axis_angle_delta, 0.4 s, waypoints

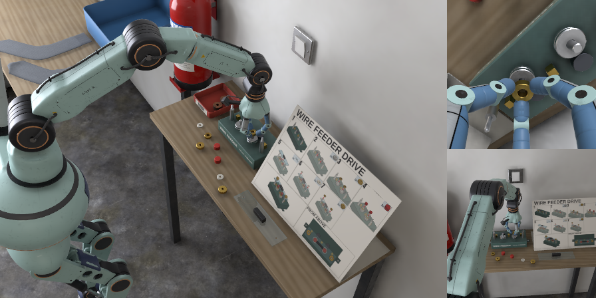R 602 -121 96, 0 0 -100, 92 38 0, 18, tips 0 -17 146, 16 9 146, -14 8 146. Base. Camera -75 -1178 1361, 32 60 -73, 88 -47 1

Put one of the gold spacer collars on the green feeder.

position: 0.0 0.0 -0.2; gripper: 0.4; thumb: 0.0 0.7 -0.3; index: -1.0 -0.5 -0.4; middle: 1.0 -0.5 -0.5
